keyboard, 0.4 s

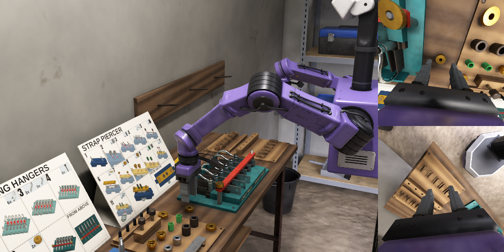R 401 584 1867, -3 100 5, 48 6 -87, 38. L -11 702 1330, 0 100 0, -45 0 -89, 46. Base. Camera 759, -1 32 95, 100 2 0

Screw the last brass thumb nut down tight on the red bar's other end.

L> f35 w1
